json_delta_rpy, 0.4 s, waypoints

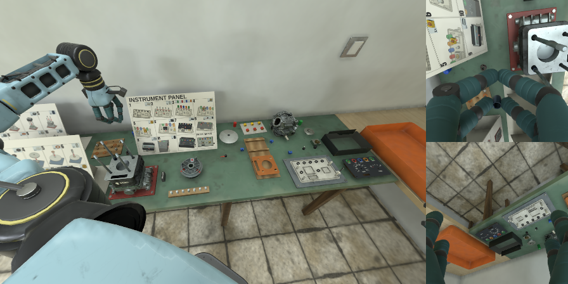R 420 -342 1137, 34 0 -94, 0 100 0, 112, tips 19 -66 131, 19 66 131, -19 66 131, -19 -66 131. L 320 602 1067, 0 1 -100, -86 -51 0, 0, tips 19 7 131, 19 -6 131, -19 -12 131, -19 12 131. Base. Head 31 49. Camera 119 39 1461, 56 34 -75, 52 -85 0

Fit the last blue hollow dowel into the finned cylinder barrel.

{"right": {"position": {"x": -1.0, "y": 0.9, "z": 0.6}, "thumb": {"thumb_x": 0.0, "thumb_y": 0.2, "thumb_z": 0.1}, "index": {"index_x": 0.0, "index_y": -0.3, "index_z": 0.1}, "middle": {"middle_x": 0.0, "middle_y": -0.3, "middle_z": 0.1}, "ring": {"ring_x": 0.0, "ring_y": 0.3, "ring_z": 0.1}}, "left": {"position": {"x": -1.0, "y": 0.8, "z": -0.2}, "rotation": {"roll": -0.1, "pitch": 0.0, "yaw": 0.0}, "grip": 0.01, "thumb": {"thumb_x": 0.0, "thumb_y": -1.4, "thumb_z": -1.3}, "index": {"index_x": 0.0, "index_y": 4.2, "index_z": -2.0}, "middle": {"middle_x": 0.0, "middle_y": 5.0, "middle_z": -1.7}, "ring": {"ring_x": 0.0, "ring_y": -5.0, "ring_z": -1.6}}, "base": {"forward": 59.3, "left": -60.6, "turn_left": 5.8}}
